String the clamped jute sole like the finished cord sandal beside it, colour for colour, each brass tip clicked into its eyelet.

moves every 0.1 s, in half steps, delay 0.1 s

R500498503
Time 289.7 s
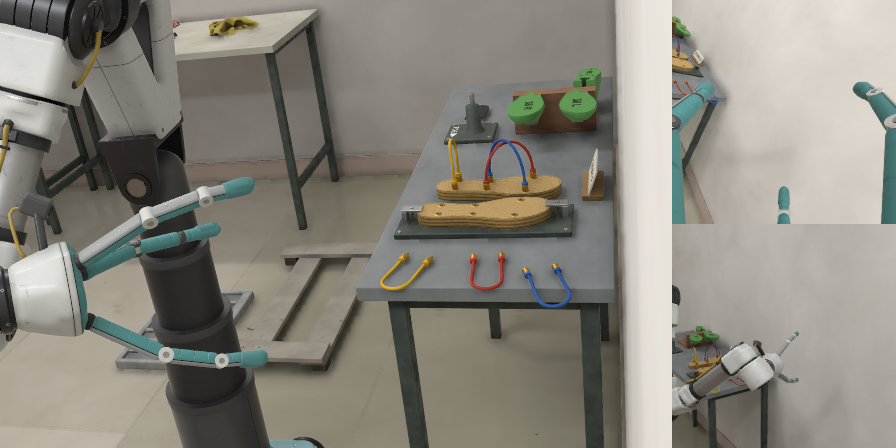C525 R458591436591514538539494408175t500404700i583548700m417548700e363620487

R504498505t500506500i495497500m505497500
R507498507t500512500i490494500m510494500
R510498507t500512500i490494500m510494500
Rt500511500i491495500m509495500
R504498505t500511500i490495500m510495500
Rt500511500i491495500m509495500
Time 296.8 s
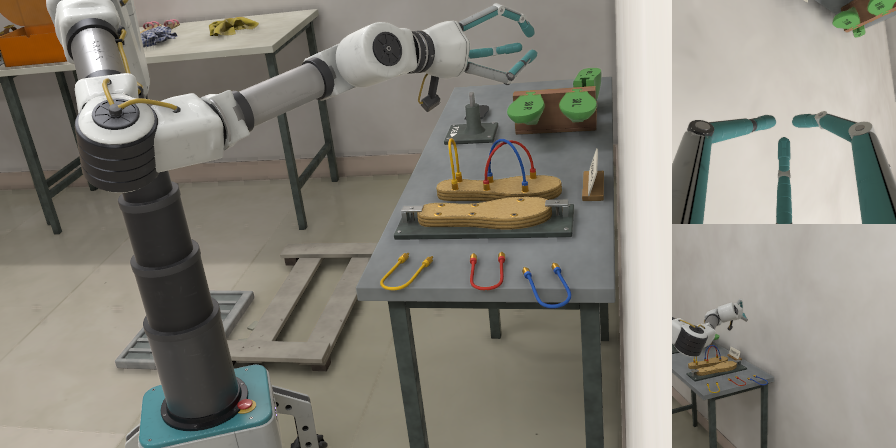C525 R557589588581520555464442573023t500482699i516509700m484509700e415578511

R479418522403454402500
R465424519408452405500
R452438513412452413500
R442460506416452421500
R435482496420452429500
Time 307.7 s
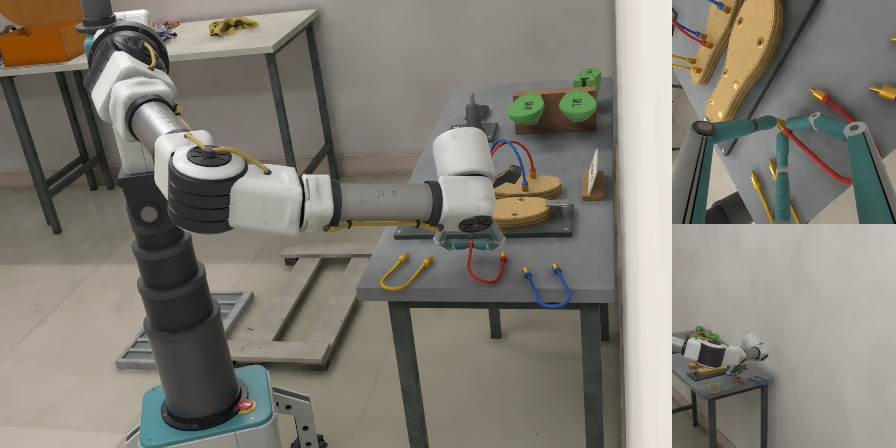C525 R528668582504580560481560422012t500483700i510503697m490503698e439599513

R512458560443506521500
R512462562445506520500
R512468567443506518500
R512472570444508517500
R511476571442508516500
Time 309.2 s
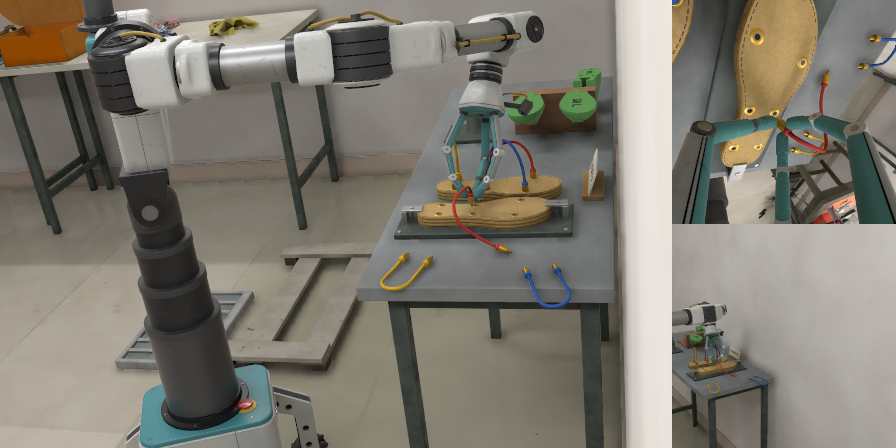C525 R534661612473583451466444425012t500483700i510503697m490503698e492581585

R497500500496500499500
R497500500498500499500
hold
hold
hold
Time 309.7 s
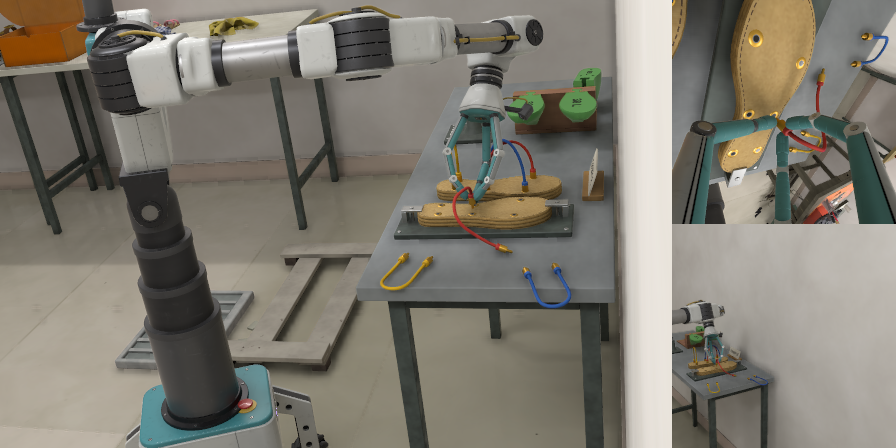C525 R534661611473580446466440428012t500483700i510503697m490503698e492580589

hold
R498502503492500504500
R499508504484500506500e501508557
R498510506e504508557
R498508503
R496504499497500500500
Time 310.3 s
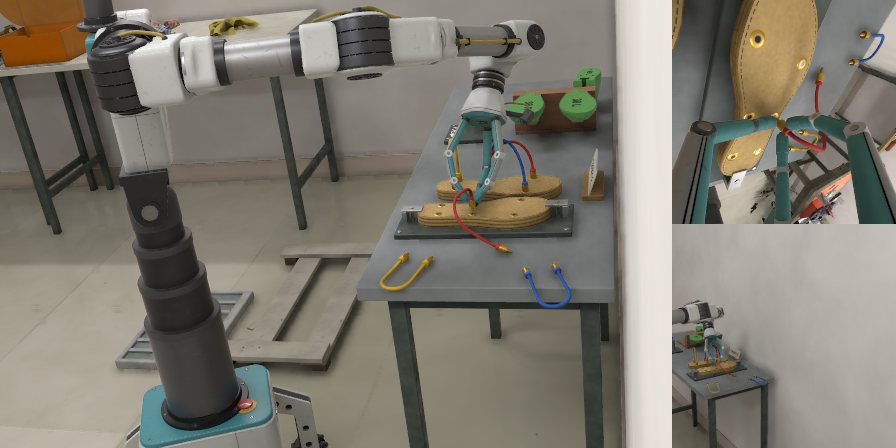C525 R534663612471575441467434432012t500483700i510503697m490503698e493581595

R495504497
hold
R496502499
R494502501
R496504502
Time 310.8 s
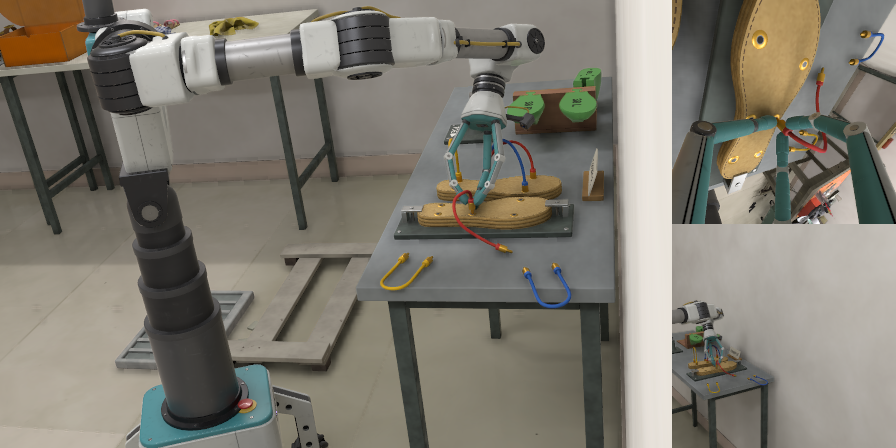C525 R533664611470575440468433433012t500483700i510503697m490503698e493581596

R498504503
R499504504
hold
hold
hold
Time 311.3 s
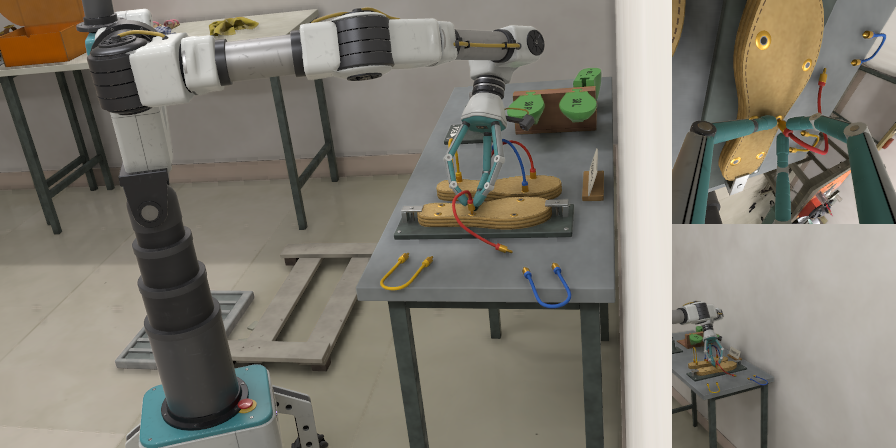C525 R533665612470575440467433433013t500483700i510504697m490504698e493582597

hold
hold
hold
R497502500504500498500
R497502500508500496500
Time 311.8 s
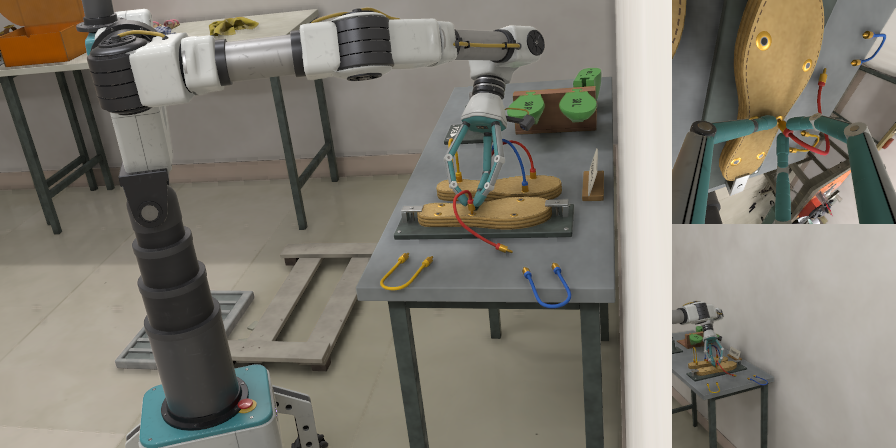C525 R534665612471575440467433433013t500483700i510504697m490504698e493582597

R496504499515500493500
R496504499519500491500
R495504494528500488500
R494504491533500484500
R494504491526500487500
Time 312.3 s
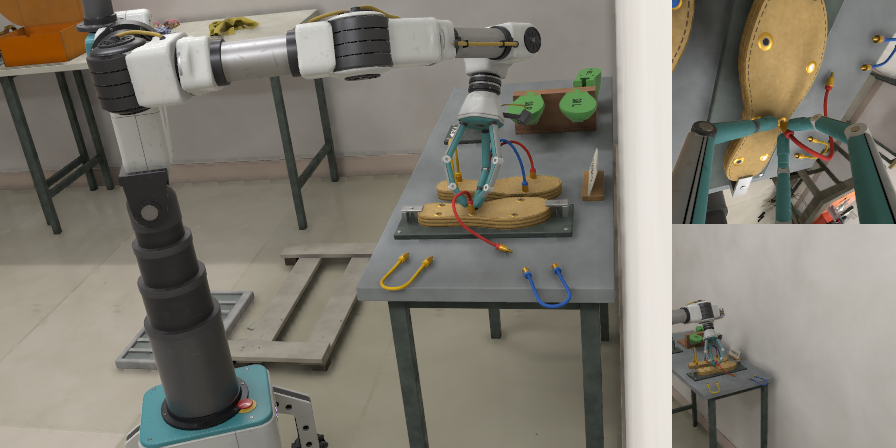C525 R534666612475583450464444425012t500485699i509506697m489505698e492580588

hold
hold
hold
hold
hold
R496500499511500495500t500499500i495498498m505498498
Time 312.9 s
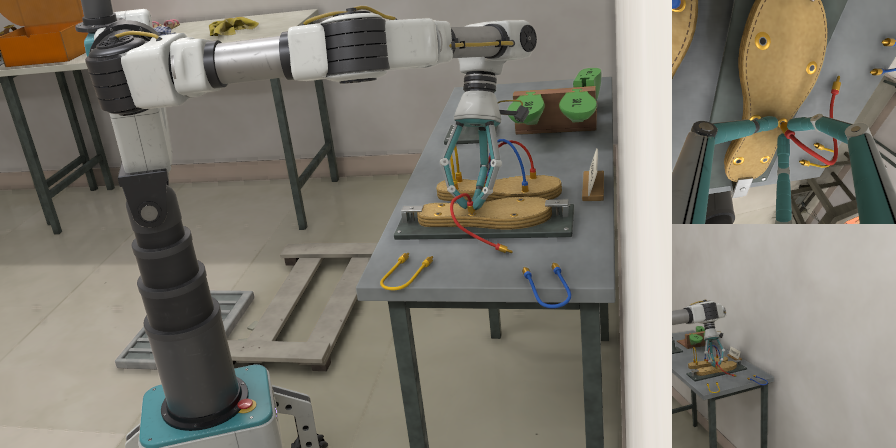C525 R533666611479588457461453421013t500485699i509506697m489506698e491578578

R495496497520500492500t500501500i500500501m500500501
R494490491532500486500t500499500i501500500m499500500
R492486487540500482500t500499500i501500500m499501500
R490484483541500480500t500498500
R490484483537500482500
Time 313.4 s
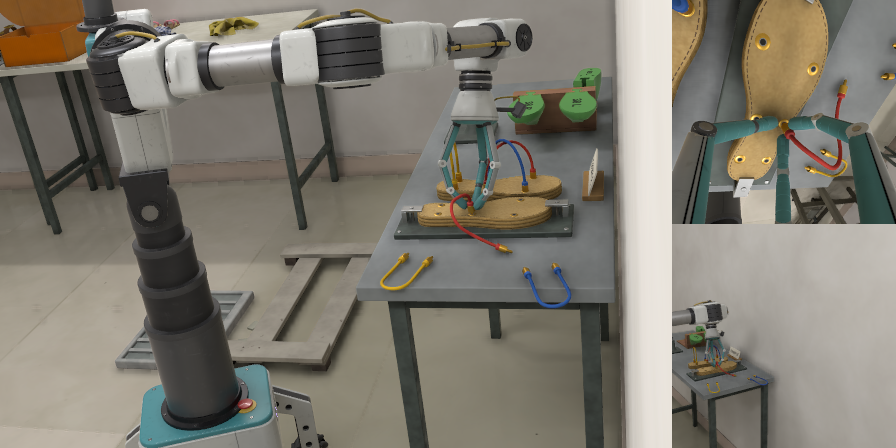C525 R533666611486595471459468415015t500484699i511506698m487506698e487577565

R492488490
R495492497512500494500
Ri500501500
R498496503i502501501m499501501
Ri503502501m498501501
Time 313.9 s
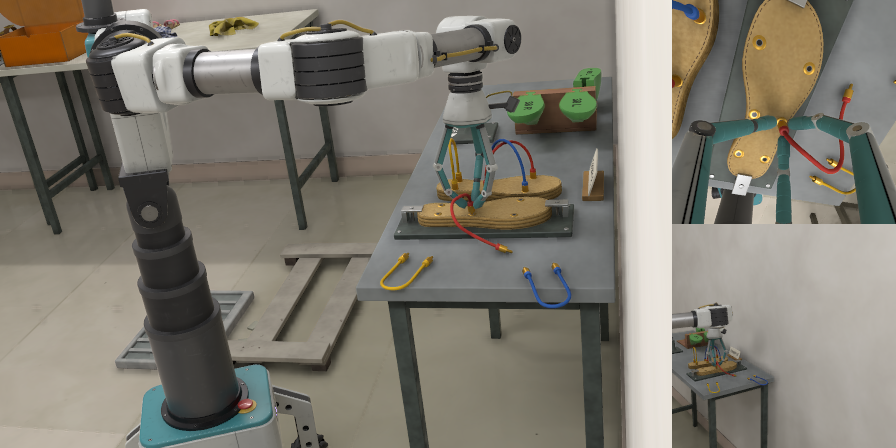C525 R533664610494599487457486411016t500483699i511507698m488507698e481576551

Rm498501501
Rt500504500i498499501m503499501
R494498501i498498501
Rt500504500i497498500m504498500
Rt500504500i496498500m505497500
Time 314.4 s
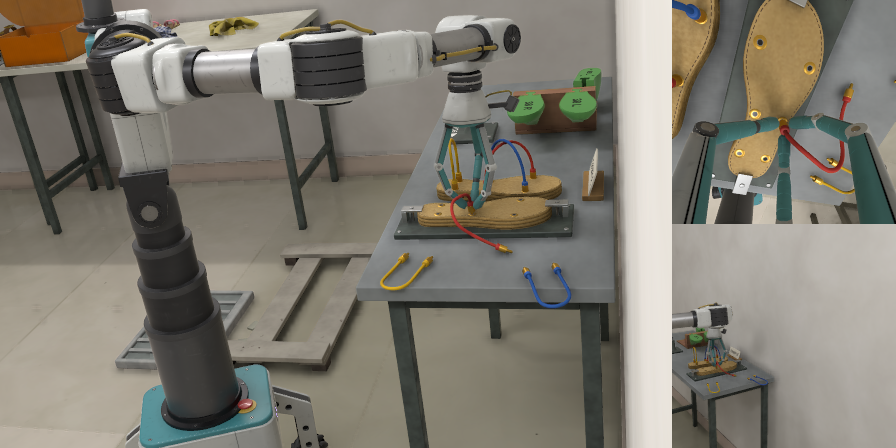C525 R533664610494599487457486411013t500487699i512507699m489507700e481576551

Rt500504500i496498500
Rt500504500i496498500m500499500
Rt500503499i496497498m505497498
R499500502t500508496i489494495m512493494
R499504502t500509496i488493495m514492494
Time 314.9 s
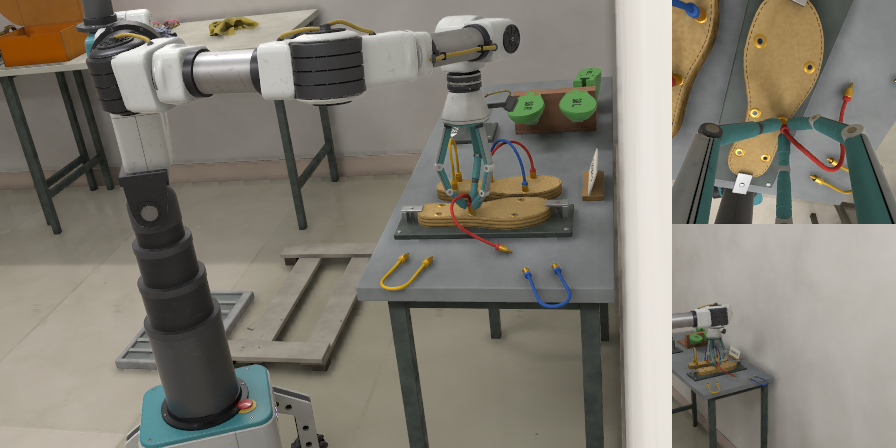C525 R533664610494599487457486411008t500490699i509505700m491505700e481576551

R500508503t500508497
R499510504
R499514504t500508497i487492494m514492494
R499518504t500510496i485491493m516491493
R499520502t500511496i483490493m517490493
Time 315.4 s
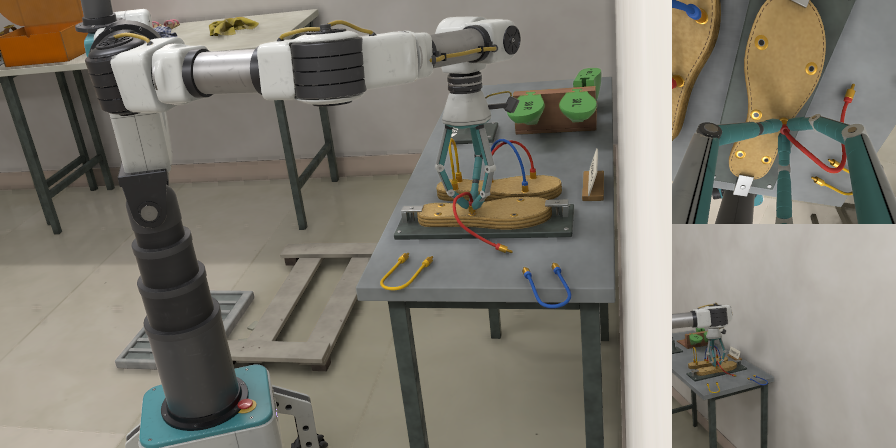C525 R533665611494599488457486411006t500491698i509505699m492505699e481577552

R499520502i484491493
hold
Rt500511496
hold
hold
Rt500513496i481489493m519488492
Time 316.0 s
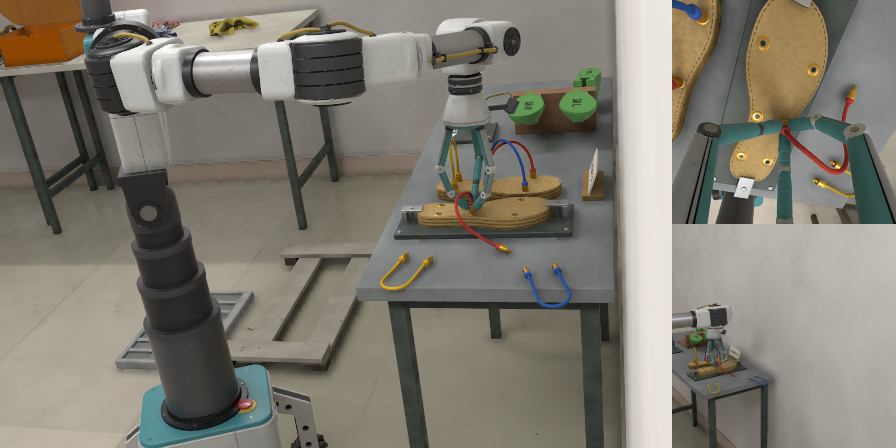C525 R533665611495599487457486411006t500492698i509506698m492506698e482577552

R497518498t500513495i480488492m520487491
R497520498
hold
R497520498
hold
R498514499
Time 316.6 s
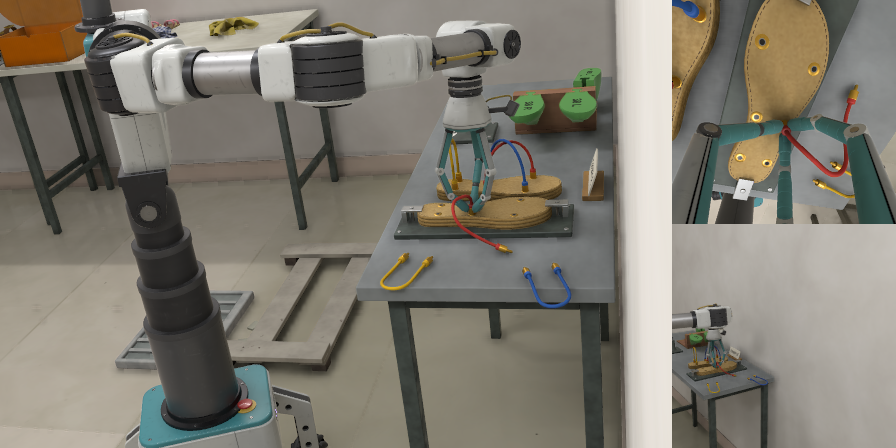C525 R533666611494599487457486411006t500493697i509506698m492506698e482578552

hold
hold
hold
R498504499t500506498i490494496m510493496
R498494499500502500500t500499500i500500501m500500501
R497484500498508496500i501500500m499500500
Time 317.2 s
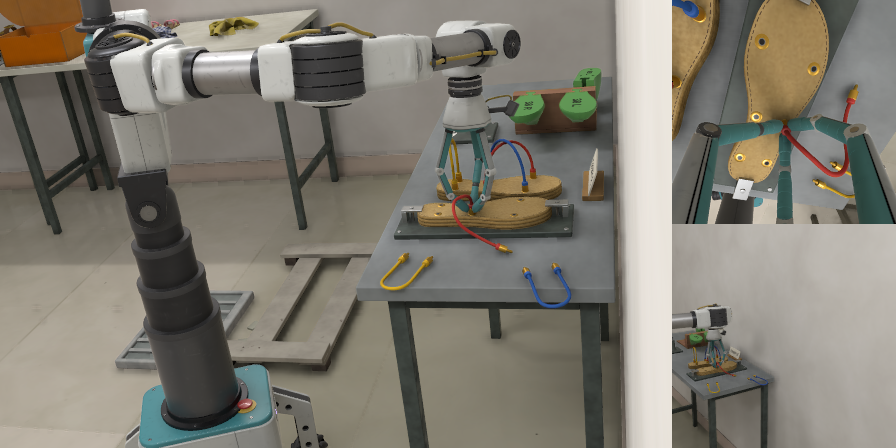C525 R533666611494599487457486411007t500492697i509506698m492506699e481578552

R496470502497516490500t500499500i501501500m499501500
R496440502492532480500t500499499i502501499m499501499
R496410499489548470500t500498500i503502500m498501500
R498386486490560461500t500495501i503502501m495502500e480436476
R500382466491564457500t500494502i503501501e469434461
